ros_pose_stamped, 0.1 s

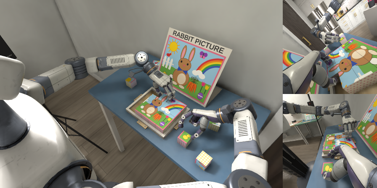R 493 -201 927, -72 16 -67, 23 97 -2, 54, tips 15 12 124, 24 81 126, 7 81 126, -10 40 66, -21 39 59. L 598 -2 908, -2 -35 -94, 0 94 -35, 54, tips 15 -12 124, 24 -81 125, 6 -81 126, -10 -40 66, -21 -39 59. Base. Camera 127 -376 1588, 44 52 -73, 69 -72 -10
right_pose: {position: {x: 0.4934, y: -0.2013, z: 0.9266}, orientation: {x: -0.111, y: -0.907, z: -0.041, w: 0.404}}
right_gripper: {position: 0.0537}
right_thumb: {thumb_x: 0.0153, thumb_y: 0.0123, thumb_z: 0.1242}
right_index: {index_x: 0.0239, index_y: 0.0812, index_z: 0.1255}
right_middle: {middle_x: 0.0066, middle_y: 0.0808, middle_z: 0.1256}
right_ring: {ring_x: -0.0097, ring_y: 0.0402, ring_z: 0.0658}
right_little: {little_x: -0.0214, little_y: 0.0391, little_z: 0.0595}
left_pose: {position: {x: 0.5984, y: -0.0019, z: 0.9076}, orientation: {x: -0.003, y: -0.984, z: 0.176, w: 0.008}}
left_gripper: {position: 0.0537}
left_thumb: {thumb_x: 0.0150, thumb_y: -0.0122, thumb_z: 0.1242}
left_index: {index_x: 0.0240, index_y: -0.0809, index_z: 0.1253}
left_middle: {middle_x: 0.0062, middle_y: -0.0809, middle_z: 0.1256}
left_ring: {ring_x: -0.0099, ring_y: -0.0403, ring_z: 0.0657}
left_little: {little_x: -0.0211, little_y: -0.0393, little_z: 0.0594}
base: {forward: 0.0000, left: 0.0000, turn_left: 0.000}

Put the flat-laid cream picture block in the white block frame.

right_pose: {position: {x: 0.4912, y: -0.2018, z: 0.9300}, orientation: {x: -0.219, y: -0.914, z: -0.074, w: 0.334}}
right_gripper: {position: 0.0536}
right_thumb: {thumb_x: 0.0155, thumb_y: 0.0116, thumb_z: 0.1243}
right_index: {index_x: 0.0239, index_y: 0.0814, index_z: 0.1255}
right_middle: {middle_x: 0.0066, middle_y: 0.0807, middle_z: 0.1256}
right_ring: {ring_x: -0.0098, ring_y: 0.0402, ring_z: 0.0659}
right_little: {little_x: -0.0212, little_y: 0.0392, little_z: 0.0595}
left_pose: {position: {x: 0.5987, y: -0.0028, z: 0.9086}, orientation: {x: -0.003, y: -0.984, z: 0.176, w: 0.008}}
left_gripper: {position: 0.0535}
left_thumb: {thumb_x: 0.0150, thumb_y: -0.0128, thumb_z: 0.1242}
left_index: {index_x: 0.0240, index_y: -0.0811, index_z: 0.1253}
left_middle: {middle_x: 0.0062, middle_y: -0.0808, middle_z: 0.1256}
left_ring: {ring_x: -0.0099, ring_y: -0.0403, ring_z: 0.0659}
left_little: {little_x: -0.0208, little_y: -0.0393, little_z: 0.0594}
